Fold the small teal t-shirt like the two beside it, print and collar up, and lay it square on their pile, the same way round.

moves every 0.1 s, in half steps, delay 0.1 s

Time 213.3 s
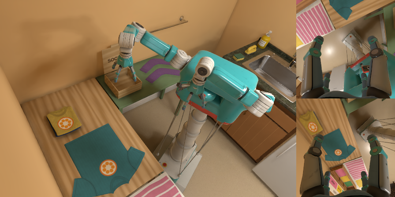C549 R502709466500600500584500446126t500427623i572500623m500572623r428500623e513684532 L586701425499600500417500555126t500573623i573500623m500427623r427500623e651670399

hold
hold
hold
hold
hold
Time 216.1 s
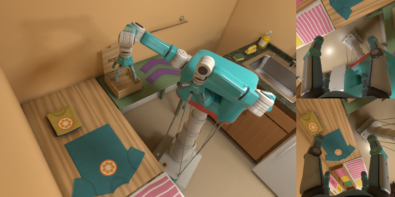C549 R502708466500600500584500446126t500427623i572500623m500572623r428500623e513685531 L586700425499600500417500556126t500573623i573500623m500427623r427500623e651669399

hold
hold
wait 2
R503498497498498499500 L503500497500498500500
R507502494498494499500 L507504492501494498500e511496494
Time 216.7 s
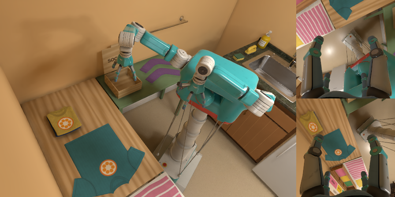C549 R502708466500600500584500446126t500427623i572500623m500572623r428500623e513685531 L586700425499600500417500555126t500573623i573500623m500427623r427500623e651669399

R513506490500488500500 L512508486500488500500e517492490
R517508485500486500500 L516510483500486500500e521494485
R521510480500484500500 L518514477500484500500e524498479
R522512479500480500500 L522516472500480500500
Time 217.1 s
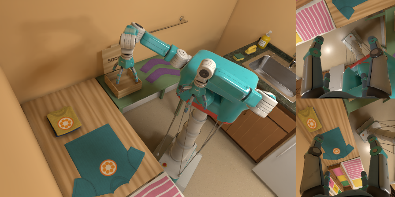C549 R504710463501600499588499453126t500427623i572500623m500572623r428500623e512685529 L589703421500600500412500548126t500573623i573500623m500427623r427500623e655668396

R526514474500476500500 L525520469500474500500
R529518471500472500500 L528522464500472500500
R533520468500470500500 L530526458500470500500
R534520464500468500500 L533528457500468500500
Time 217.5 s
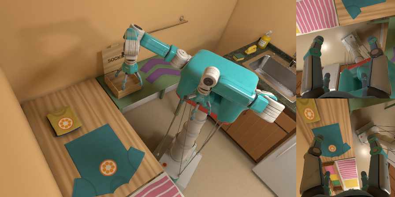C549 R510715457501600500596499471126t500427623i572500623m500572623r428500623e511686524 L594708413500600500405500530126t500573623i573500623m500427623r427500623e662670389

R536522465500468500500 L534528458500468500500
R536522465498468499500 L533528457500466500500
R536522465498466499500 L533528457500466500500
R536520465500466500500 L533528455500468500500
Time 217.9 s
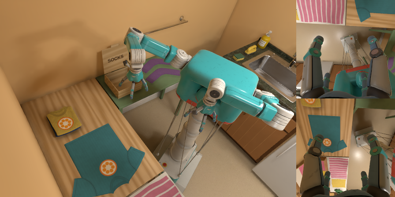C549 R518720449501600500600499496126t500427623i572500623m500572623r428500623e510687517 L601715403500600500400500504126t500573623i573500623m500427623r427500623e671672382

R536522465500468500500 L533528455500468500500
R535522462499468502500 L535528456501466498500
R534522464497468501500 L534528458501466498500
R536522465498466499500 L533528457500468500500
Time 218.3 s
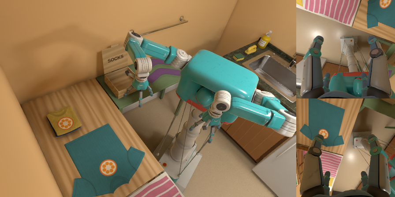C549 R525725440500600500598500521126t500427623i572500623m500572623r428500623e510689508 L608722393500600501402500479126t500573623i573500623m500427623r427500623e680675377

R536522465500466500500 L533528457500468500500
R536520465500468500500 L533528455498466499500
R536520465500468500500 L533528457498466499500
R536522465500468500500 L534528458500468500500
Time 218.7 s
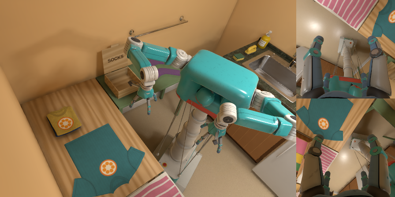C549 R533731432500600500589500545126t500427623i572500623m500572623r428500623e511692499 L615728383500600500411500455126t500573623i573500623m500427623r427500623e688678374

R536522465498468499500 L534528458500468500500
R536522465498468499500e511506461 L533528455500468500500
R533520468500470500500 L530526458500470500500
R530516469500472500500 L528522464500472500500
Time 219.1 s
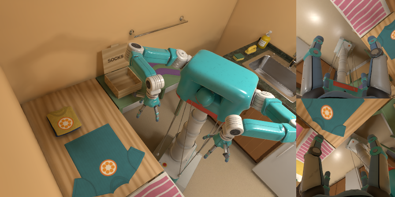C549 R540736424501600500575499566126t500427623i572500623m500572623r428500623e514694490 L622735373500600501425501434126t500573623i573500623m500427623r427500623e696681371

R526516474498474499500 L525520469498474499500
R524514478498478499500 L522518472498478499500
R520510482499482502500 L520514478500482500500
R517508485499486502500 L516510481500484500500
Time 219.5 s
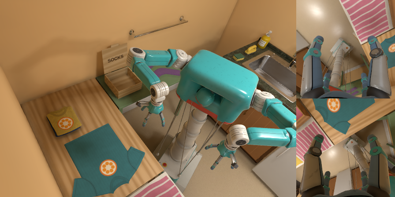C549 R546740418501600500562500579126t500427623i572500623m500572623r428500623e516696483 L627740365500600500438500421126t500573623i573500623m500427623r427500623e700684370

R513506488500490500500 L512506486500488500500
R509504493500492500500 L507504492500492500500
L503502497
hold
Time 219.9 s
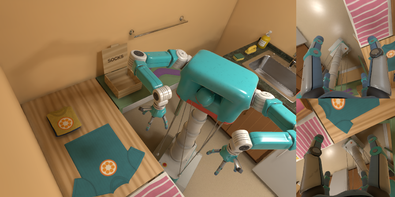C549 R548742416500600500555500583126t500427623i572500623m500572623r428500623e517697481 L630742362500600501445501417126t500573623i573500623m500427623r427500623e702684370

hold
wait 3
R503494503 L503494503
hold
hold
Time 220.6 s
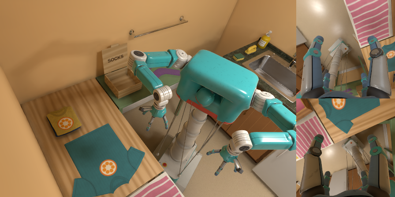C549 R548741416500600500555500583126t500427623i572500623m500572623r428500623e517697481 L630742362500600501445501417126t500573623i573500623m500427623r427500623e702684370

L501496503
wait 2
B500500497
B500500490
B500500482
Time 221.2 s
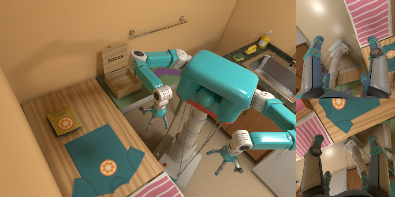C549 R548741416500600500556500583126t500427623i572500623m500572623r428500623e517696482 L629742362500600501445501417126t500573623i573500623m500427623r427500623e701684369

B500499474
R500496504 B500499468
L499498502 B500497462
R499498502 B500496457
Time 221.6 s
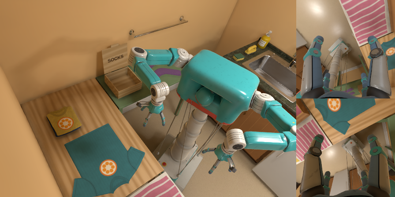C549 R544741424500600500562500578126t500427623i572500623m500572623r428500623e518696493 L620742364500600501438501422126t500573623i573500623m500427623r427500623e691684364

B500495452
B500493446
R500498502 L500498502 B500491441
B500489438
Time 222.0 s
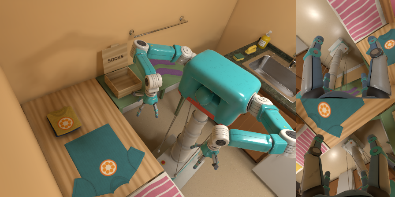C549 R536741440500600500574500567126t500427623i572500623m500572623r428500623e522697513 L602742368500600501426501432126t500573623i573500623m500427623r427500623e670684357

B499487435
B499484432
L500496500 B499482429
B499479427
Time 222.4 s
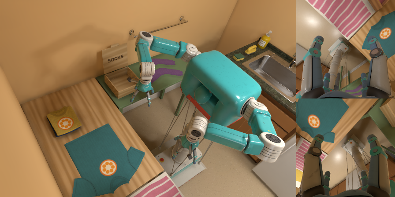C549 R529741463500600500587500550126t500427623i572500623m500572623r428500623e531697537 L579742379500600500414501450126t500573623i573500623m500427623r427500623e643684353

B499476424
R500498502 L500498502 B500474420
B501470420
B503468420
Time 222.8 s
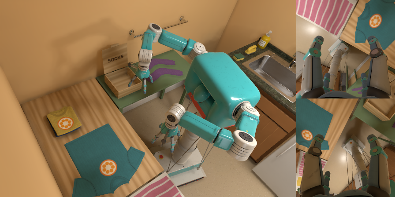C549 R528741489500600500596500528126t500427623i572500623m500572623r428500623e548697561 L556742396501600500404501471126t500573623i573500623m500427623r427500623e612684356

B504465420
B505462429
B506459436
B506457442
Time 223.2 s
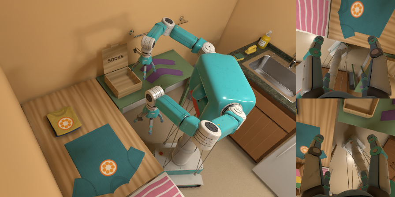C549 R534741519500600500600500501126t500427623i572500623m500572623r428500623e573697583 L535742422501600500400501499126t500573623i573500623m500427623r427500623e577684368

B506454448
B505452452
B504449456
L501498499 B504447460
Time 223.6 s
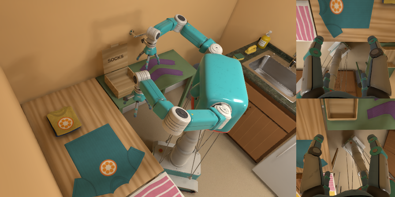C549 R542741541500600500598500479126t500427623i572500623m500572623r428500623e593697595 L522742446501600500402501521126t500573623i573500623m500427623r427500623e552684383

B503444465
B503443470
L501498498 B502441475
B502439481
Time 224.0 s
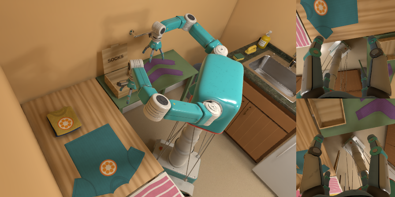C549 R551741556500600500593500463126t500427623i572500623m500572623r428500623e609697600 L515742466501600500407501537126t500573623i573500623m500427623r427500623e535684398

B501437485
R501496498 B500436492
B500434499
B499434496
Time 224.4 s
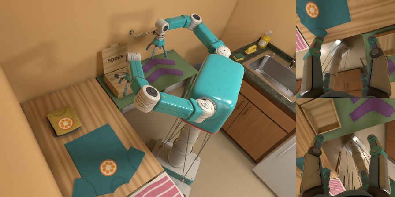C549 R554742562500600500590500456126t500427623i572500623m500572623r428500623e616697602 L512742475501600500410501543126t500573623i573500623m500427623r427500623e528684405

hold
B504433512
B515433507
L500498500 B531434515
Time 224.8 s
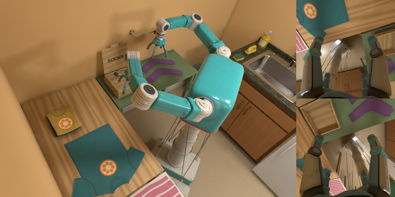C549 R556741565500600500588500453126t500427623i572500623m500572623r428500623e616697604 L511742479500600500412500547126t500573623i573500623m500427623r427500623e523684410

B542435520
R487504504 L487504504 B549436521
B551437522
B548438523
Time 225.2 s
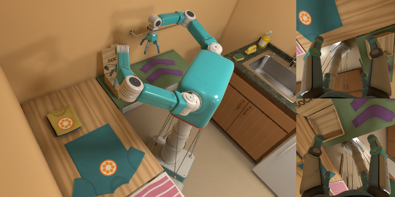C549 R537742577500600500588500452126t500427623i572500623m500572623r428500623e598697614 L491742491501600500412501547126t500573623i573500623m500427623r427500623e503684420

B540438523
B529438523
B514439524
B503439528
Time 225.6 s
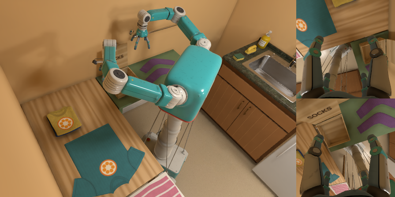C549 R523742584500600500588500452126t500427623i572500623m500572623r428500623e585696621 L477742499501600500412501548126t500573623i573500623m500427623r427500623e492684426

B499439529
B498443510
B499444512
B501444539
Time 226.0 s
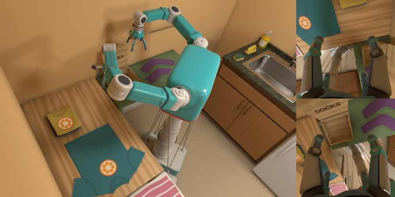C549 R519741579500600500591500458126t500427623i572500623m500572623r428500623e577696620 L479742490500600500409500541126t500573623i573500623m500427623r427500623e497684420

B502445558
R504492483500498500500 L506496484 B502447563
L505496494 B501450560
B502453565
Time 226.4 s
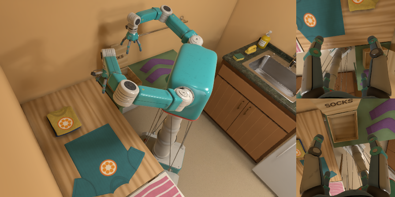C549 R507741566500600500596500474126t500427623i572500623m500572623r428500623e556697615 L482742472501600500404500527126t500573623i573500623m500427623r427500623e512684404

R497500503 B504454573
B504456583
L503498494 B504459589
B505463580
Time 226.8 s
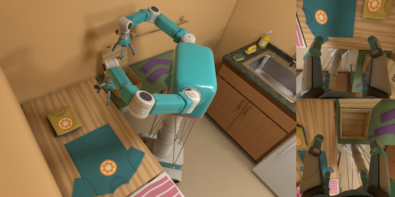C549 R493741545500600499600500496126t500427623i572500623m500572623r428500623e529697603 L489742448501600500400501504126t500573623i573500623m500427623r427500623e536684388

R500498503 B506467576
L496498505 B507468588
R500498496 L498498497500498500500 B507470593
R504496494 B507474585
